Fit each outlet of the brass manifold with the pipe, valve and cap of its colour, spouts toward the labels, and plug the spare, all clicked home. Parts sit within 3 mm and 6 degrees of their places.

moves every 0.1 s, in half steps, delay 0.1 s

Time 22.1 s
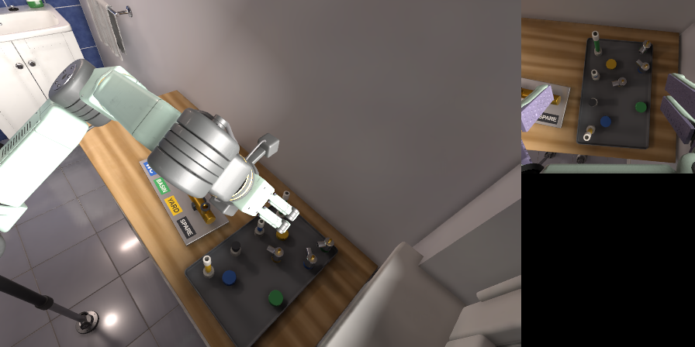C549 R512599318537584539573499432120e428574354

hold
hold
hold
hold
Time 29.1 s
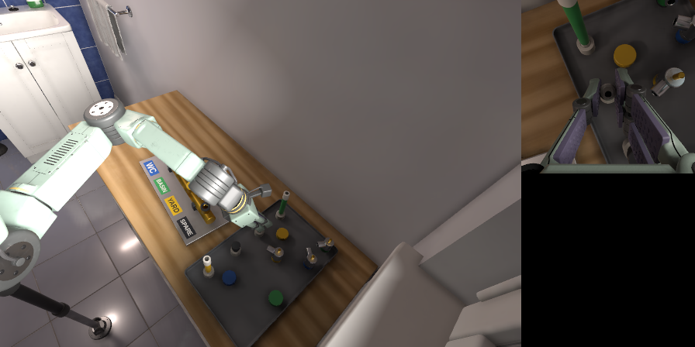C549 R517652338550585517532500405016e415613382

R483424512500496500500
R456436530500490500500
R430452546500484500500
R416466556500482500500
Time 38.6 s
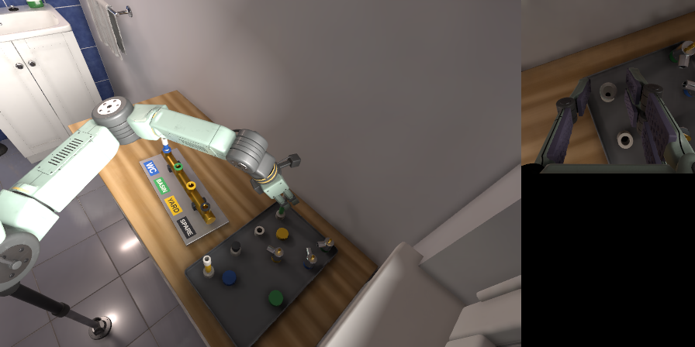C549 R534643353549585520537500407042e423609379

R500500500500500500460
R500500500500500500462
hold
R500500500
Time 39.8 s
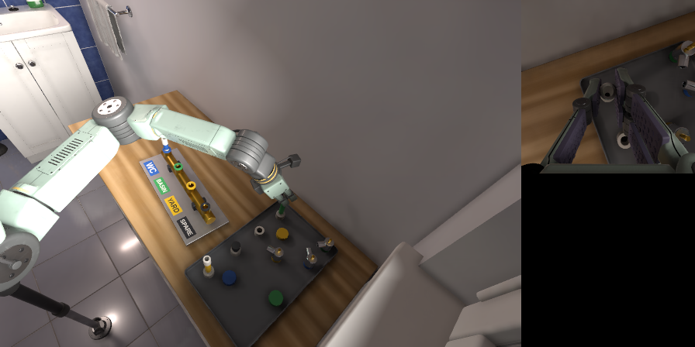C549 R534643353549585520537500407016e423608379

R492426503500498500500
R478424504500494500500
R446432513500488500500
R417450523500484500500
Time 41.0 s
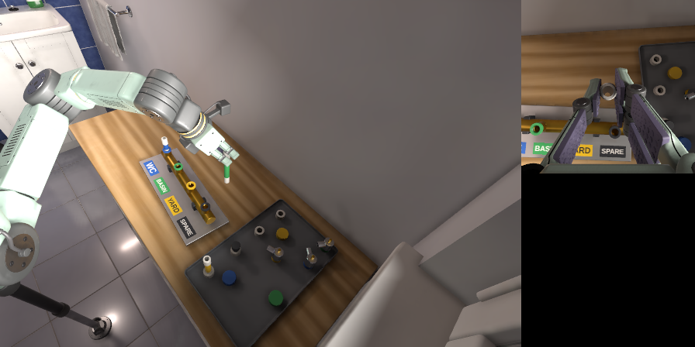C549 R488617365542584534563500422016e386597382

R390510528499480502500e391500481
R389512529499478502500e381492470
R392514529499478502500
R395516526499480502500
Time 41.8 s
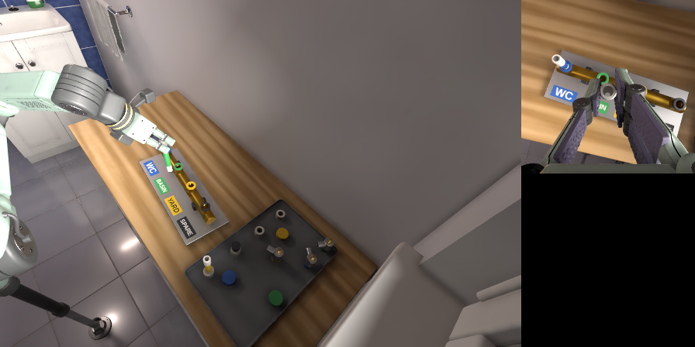C549 R446621376531584544582500443016e346601372

R500500500499500502500
hold
R501500503
R511502519
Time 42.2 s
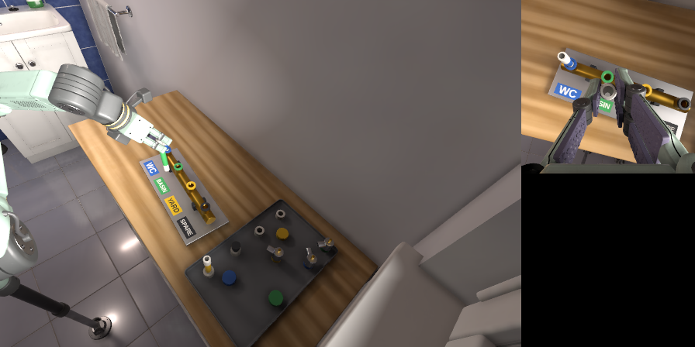C549 R445621376530585544582500443016e345600371

R521504533
R526506538
R521508533
R513512520
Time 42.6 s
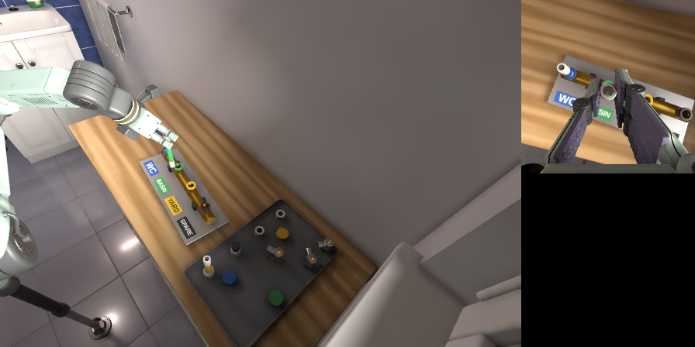C549 R449622382530585543582500443016e347600372

R507516508
R503518504
R500520500
R498524499
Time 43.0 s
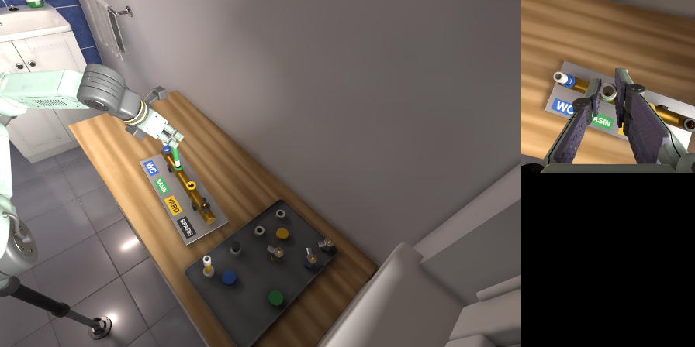C549 R451625385530585544582500443016e348602373

R500528500
R499534502
R500534500499500502500
R500530500
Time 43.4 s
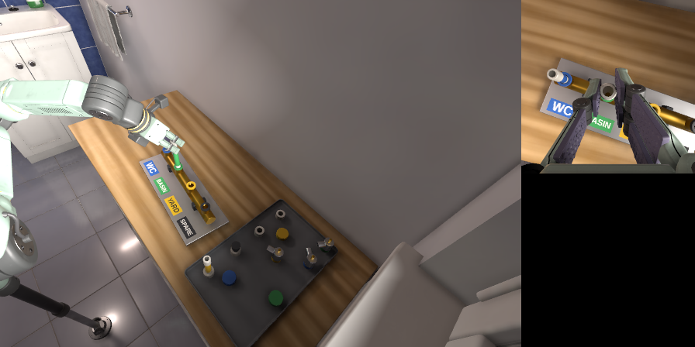C549 R451631385530585544582500443016e347605373

R500538500
R499540502
R501540503496500504500
hold
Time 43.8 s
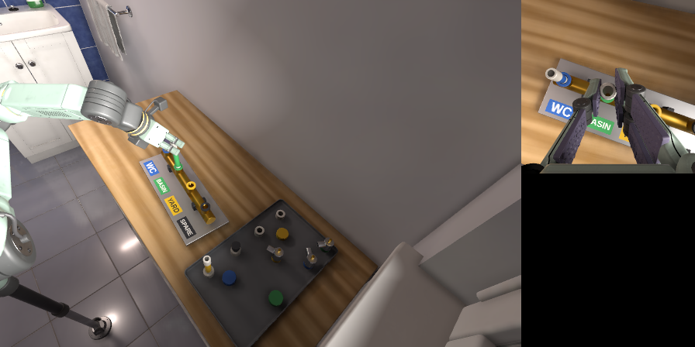C549 R451632385531584545582500443016e346606373

hold
R500524500
R500512500496500503500
R500502500
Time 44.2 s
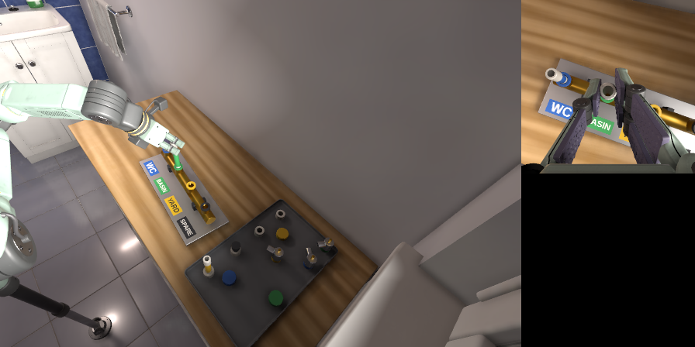C549 R451632385531584545583500444016e347606373

R500496500
hold
R498496499499500502500
hold
hold
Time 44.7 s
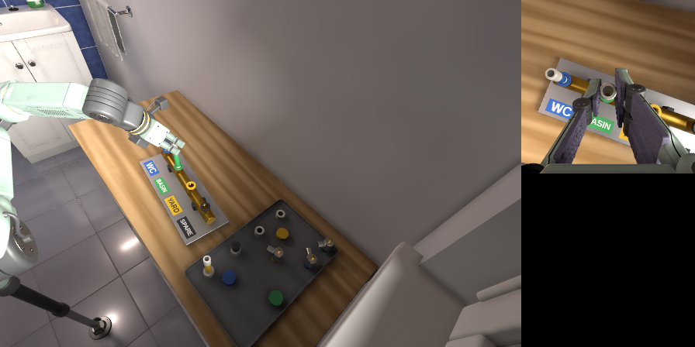C549 R451632385530584544583500444016e347605373

R500496500499500502526
hold
R498496499
hold
hold
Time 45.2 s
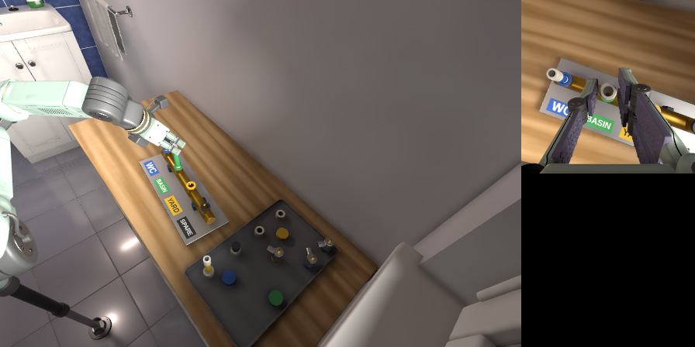C549 R451631385530585544583500444028e347605373

hold
hold
hold
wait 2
R487488480
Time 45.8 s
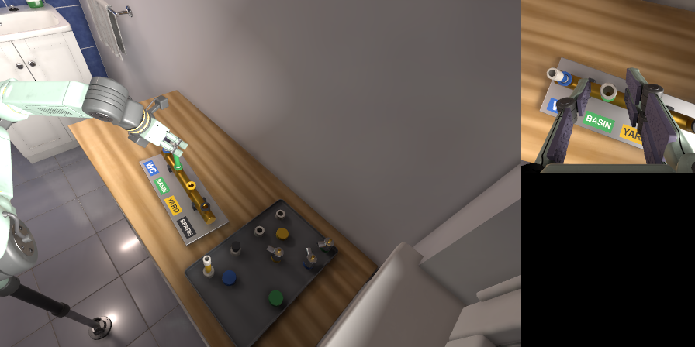C549 R451631385530585544583500444042e347605373

R476476459500502500500
R475472438500504500500
R486476421500506500500
R512488410500512500500
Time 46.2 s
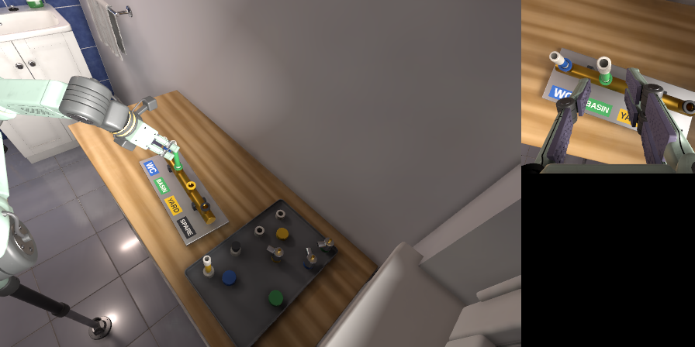C549 R447627377531585544582500442042e345602371

R539504408499518502500
R555514404499522502500
R559514404497522501500e585468527
R558514406498522499500e592468521
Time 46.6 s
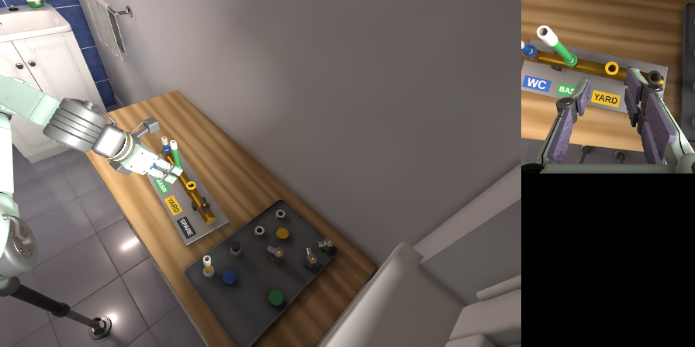C549 R455627354536585540573501432042e354595374

R557514408498522499500e597464513
R557514408498522499500
R557514408498522499500e614480508
R556516410500520500500e628496508
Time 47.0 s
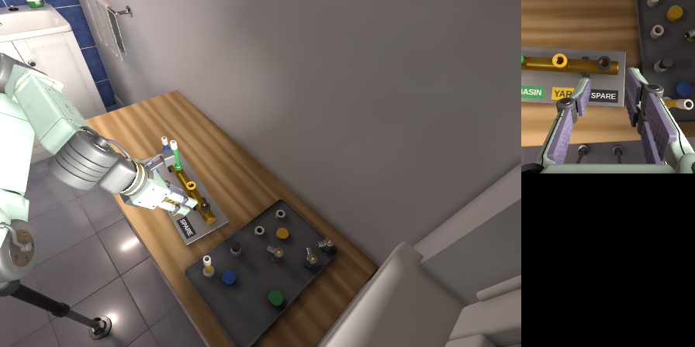C549 R466629337541585534563501422042e375587377

R555518411500518500500e635508503
R555522413498516499500e631510492
R549526420498512499500e614498481
R537524440500508500500e583492477
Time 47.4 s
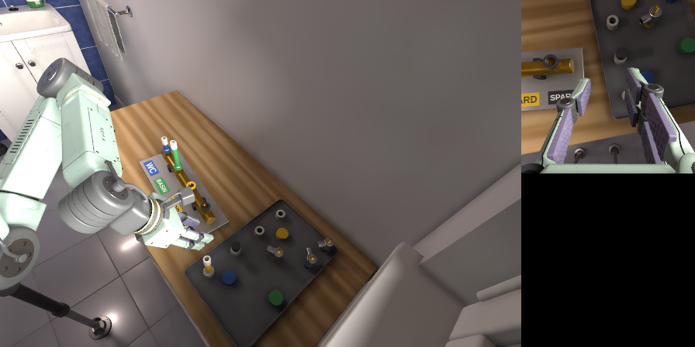C549 R478633317545585528552501414042e404586377

R527520455e565506486
R513512478498502499500
hold
hold
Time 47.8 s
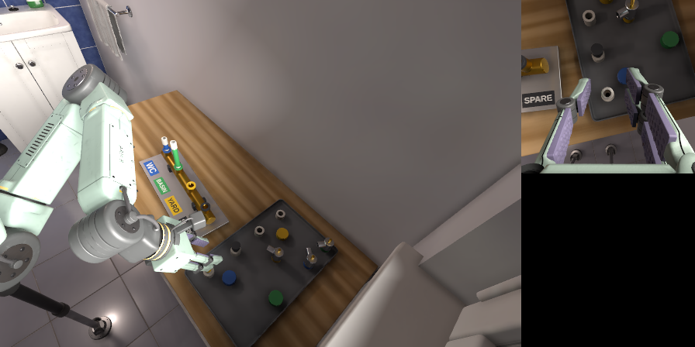C549 R484638307546585526549501413042e419586373

hold
hold
R502518501
R502538501
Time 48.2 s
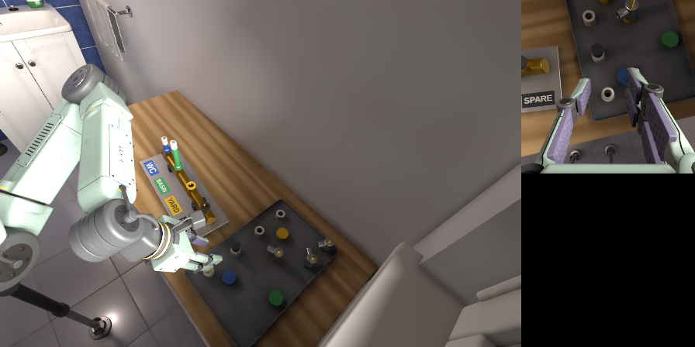C549 R484638307546585526549500413042e418587374

R500548500
R498546499
R498538499
R500528500
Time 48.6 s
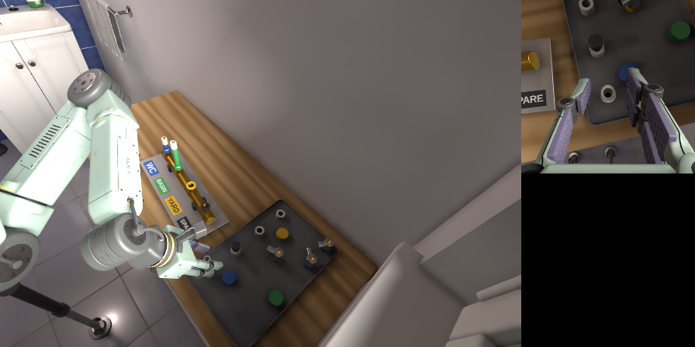C549 R484648307546585526549500413042e420589374

R500512500
hold
R500500500
R500500500500500500460
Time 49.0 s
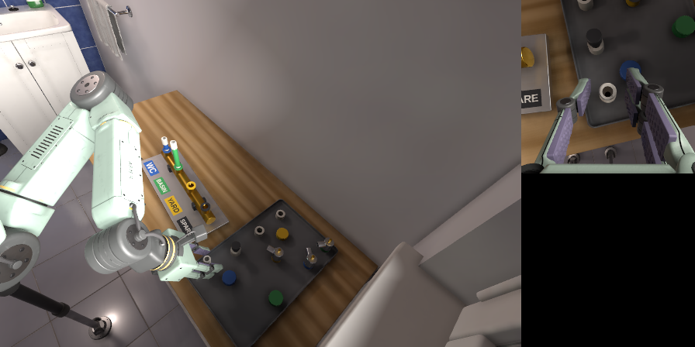C549 R484650307546585526549500413042e421591374

R500500500500500500460
R500500500500500500460
hold
hold
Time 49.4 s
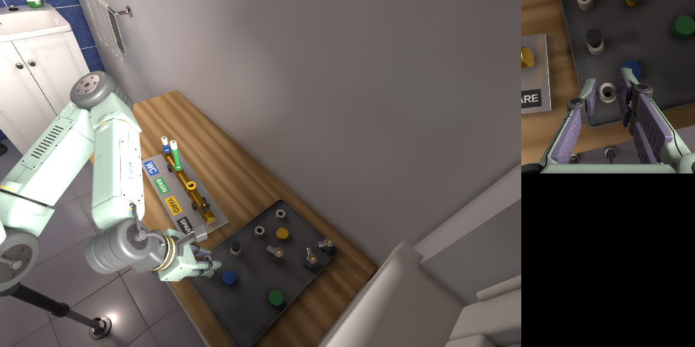C549 R484651307546585526549500413022e421591374

hold
hold
hold
hold
